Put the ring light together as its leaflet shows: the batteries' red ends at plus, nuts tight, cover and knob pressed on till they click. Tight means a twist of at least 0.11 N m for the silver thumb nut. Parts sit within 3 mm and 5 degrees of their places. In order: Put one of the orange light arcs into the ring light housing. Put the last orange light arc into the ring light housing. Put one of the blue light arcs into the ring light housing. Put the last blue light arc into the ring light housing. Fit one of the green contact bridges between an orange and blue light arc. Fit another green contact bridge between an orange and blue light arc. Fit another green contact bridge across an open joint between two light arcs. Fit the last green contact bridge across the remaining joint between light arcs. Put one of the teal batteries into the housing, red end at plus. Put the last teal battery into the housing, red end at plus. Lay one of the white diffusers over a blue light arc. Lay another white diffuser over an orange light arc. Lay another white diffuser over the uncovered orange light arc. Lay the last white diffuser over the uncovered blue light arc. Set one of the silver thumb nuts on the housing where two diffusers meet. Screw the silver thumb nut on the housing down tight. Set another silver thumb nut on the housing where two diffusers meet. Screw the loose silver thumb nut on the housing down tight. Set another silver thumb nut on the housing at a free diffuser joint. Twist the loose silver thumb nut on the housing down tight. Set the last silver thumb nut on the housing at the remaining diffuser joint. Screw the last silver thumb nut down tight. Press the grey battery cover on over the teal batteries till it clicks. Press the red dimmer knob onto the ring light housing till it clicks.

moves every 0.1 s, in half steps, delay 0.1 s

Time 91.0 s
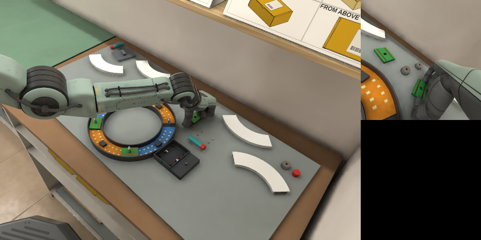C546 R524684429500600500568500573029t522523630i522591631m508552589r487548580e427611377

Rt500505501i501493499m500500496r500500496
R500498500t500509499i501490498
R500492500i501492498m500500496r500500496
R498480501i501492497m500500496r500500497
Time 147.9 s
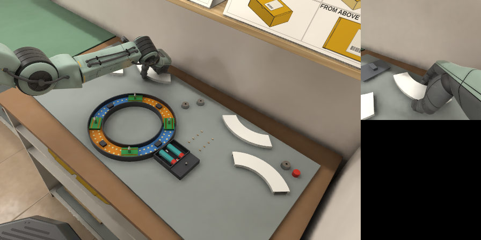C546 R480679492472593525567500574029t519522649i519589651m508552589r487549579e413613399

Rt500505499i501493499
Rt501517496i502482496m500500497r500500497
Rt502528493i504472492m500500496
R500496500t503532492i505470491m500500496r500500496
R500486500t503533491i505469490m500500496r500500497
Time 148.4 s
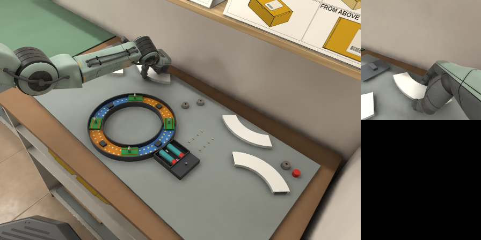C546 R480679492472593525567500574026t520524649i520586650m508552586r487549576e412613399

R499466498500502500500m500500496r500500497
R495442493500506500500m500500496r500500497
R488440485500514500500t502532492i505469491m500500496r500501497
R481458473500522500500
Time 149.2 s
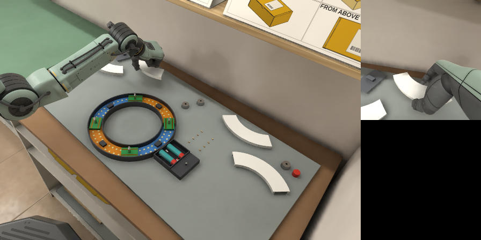C546 R473664481482593533588500548026t519524649i519586650m508553577r487550569e395630389

R460502445498546501500
R460504445498548501500
R462502444500548500500
R460502445500548500500
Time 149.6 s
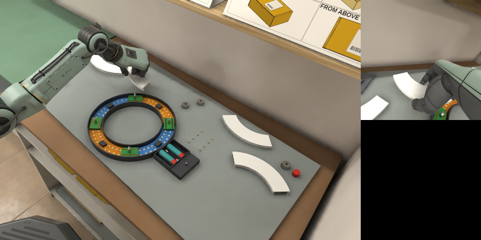C546 R465664469496592538599499513027t519524649i519586650m508554577r487551568e381639380

R458502445499550503500
R460502445499550503500
R462502446498548501500
R460502447498548501500
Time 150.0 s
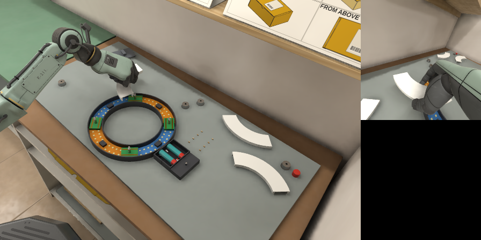C546 R457664457509592537597500475027t519524649i519586650m508554577r487551568e371642375

R460502447498548501500
R461502448496548501500
R463502452496546501500
R470504460498538501500
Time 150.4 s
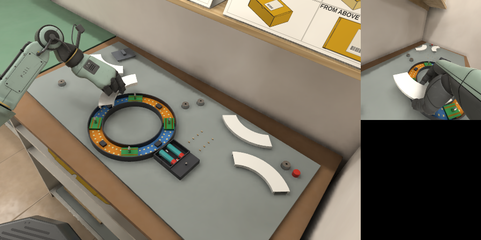C546 R449664445522592531582500442027t519524649i519586650m508554577r487551568e366644373

R477506468498528501500
R487510482499516503500
R493514494499508503500
R499512496t502527493i504474493m500501499r500501499
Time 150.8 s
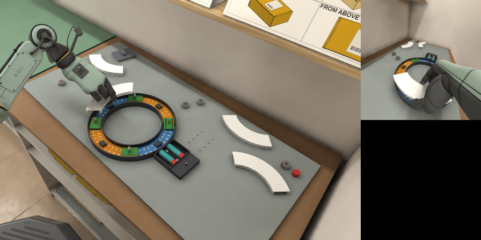C546 R445666440526592528573500431027t519524649i519586650m508554577r487551568e365644372

R500506500t502519496i503482496m500501498r500502499
Rt501516497i502485497
hold
Rt501519496i502482496
Rt502522495i503479495m500500501r500499501
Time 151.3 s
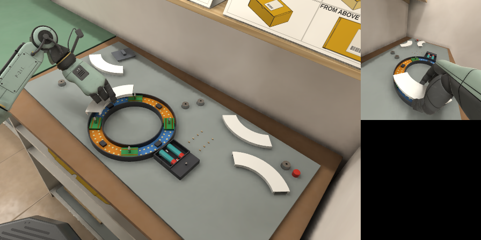C546 R445667440526593527572500431027t520524649i519586650m508554575r487552567e365644372

Rt502525495i504476494
Rt502528493i504473492
Rt503531492i505470491
Rt503532492i505469491
hold
Rt503532491
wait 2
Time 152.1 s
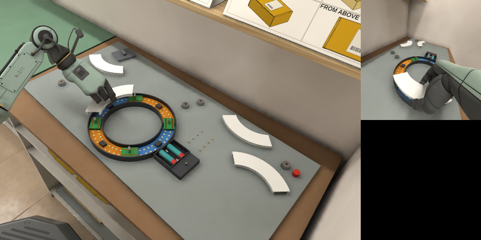C546 R445667440526593527572500431027t520524649i520586650m508555576r487552567e365644372

R500502500
R502506499498498501500
R502510499
R500512500
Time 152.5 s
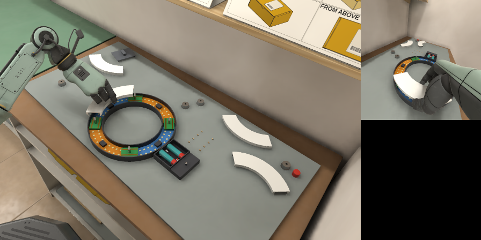C546 R446668440525593527573500432027t520524649i520586650m508555576r487552567e365644372

R500516500
R500522500
R500522500
R498518501
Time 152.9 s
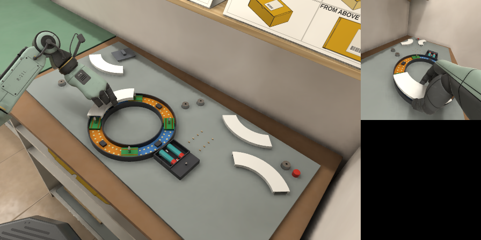C546 R446672440525593527573500432027t520524649i520586650m508555576r487552567e364644372

R498512501
R500506500
hold
hold
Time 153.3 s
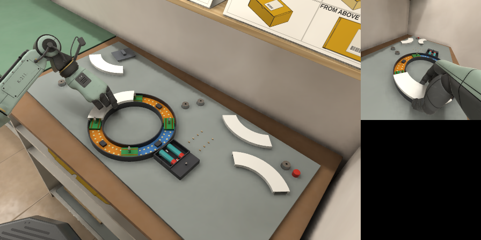C546 R446675440525593527573500432027t520524649i520586650m508555576r487552567e364644371

R500500500t502524495i504476494
Rt501508499i501492499
Rt500499500i499500500
Ri499501500
hold
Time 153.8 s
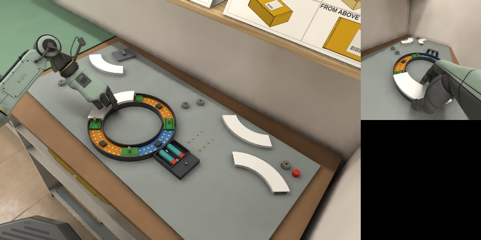C546 R446675440525593527573500432030t520522649i519589650m508555576r487552567e364644371

Rt500500499i500501500
Rt500498500i500502500
Rt500494500i501506500m500499504r500499503
Ri501506499m500498508r500499506
Rt500497500m500498509r500499506
Rt500501500i500501500m500499508r500499507
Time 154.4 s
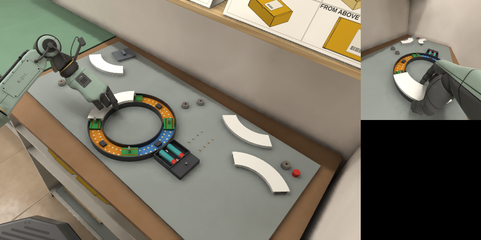C546 R446675440525593527573500432038t520517649i520595650m508553582r487550572e364644371

R500490500t500501500m500500505r500499506
R500480500m500500503r500499504
R498464507499494503500m500500502r500499502
R496454517497486503500r500499501
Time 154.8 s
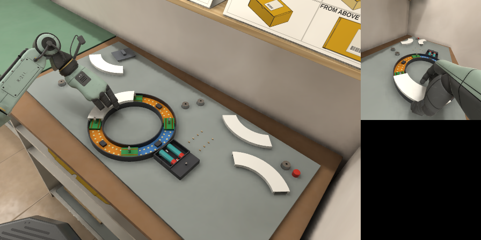C546 R446671440525593527573500432037t520517649i520595650m508552588r487549579e365644372

R493466533495474504500
R491484550493462505500
R489494560491454505500
R487498563491452504500
